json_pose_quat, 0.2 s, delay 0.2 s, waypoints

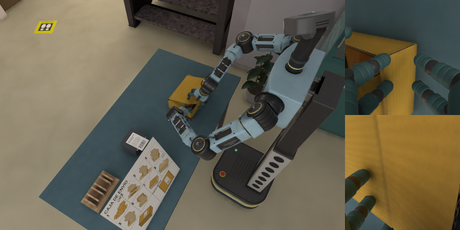R 461 45 904, 36 -1 -93, -93 3 -36, 70, tips 18 -45 131, 19 41 132, -19 42 131, -19 -42 131. L 470 134 860, 0 -60 -80, 0 80 -60, 25, tips 18 20 131, 19 -21 132, -19 -19 131, -19 20 131. Base. Camera 58 837 2121, 32 -43 -84, -83 -55 -4
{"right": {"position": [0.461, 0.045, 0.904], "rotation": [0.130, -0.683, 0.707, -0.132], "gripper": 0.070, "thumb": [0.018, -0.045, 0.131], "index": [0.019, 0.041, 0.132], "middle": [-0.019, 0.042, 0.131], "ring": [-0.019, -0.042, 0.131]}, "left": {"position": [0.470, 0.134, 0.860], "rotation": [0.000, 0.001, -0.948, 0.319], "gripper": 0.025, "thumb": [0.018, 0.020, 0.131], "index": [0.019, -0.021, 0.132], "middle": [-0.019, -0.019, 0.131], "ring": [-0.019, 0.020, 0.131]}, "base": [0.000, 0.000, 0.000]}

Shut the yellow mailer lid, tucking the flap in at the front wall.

{"right": {"position": [0.457, 0.043, 0.903], "rotation": [0.112, -0.688, 0.707, -0.118], "gripper": 0.096, "thumb": [0.018, -0.057, 0.131], "index": [0.019, 0.057, 0.131], "middle": [-0.019, 0.057, 0.131], "ring": [-0.019, -0.057, 0.131]}, "left": {"position": [0.468, 0.135, 0.852], "rotation": [-0.002, -0.002, -0.951, 0.309], "gripper": 0.010, "thumb": [0.018, 0.021, 0.131], "index": [0.019, -0.003, 0.127], "middle": [-0.019, -0.020, 0.131]}, "base": [0.000, 0.000, 0.001]}
